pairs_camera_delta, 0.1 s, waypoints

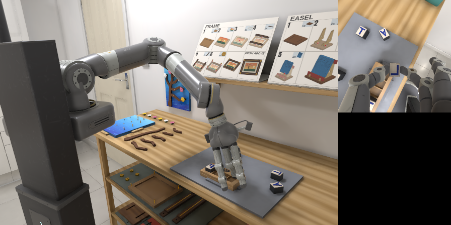R 239 199 848, 39 92 9, -40 26 -88, 22, tips 0 -24 175, 30 98 175, 0 22 177, -30 98 175. Camera 555, -6 -95 -30

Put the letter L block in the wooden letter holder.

position x=-5 y=-6 z=+19 rotation rx=-1.8 ry=-29.0 rz=-8.8 grip=-14 thumb thumb_x=+0 thumb_y=+14 thumb_z=-5 index index_x=+0 index_y=+0 index_z=+0 middle middle_x=+0 middle_y=-23 middle_z=-9 ring ring_x=+0 ring_y=+0 ring_z=+0
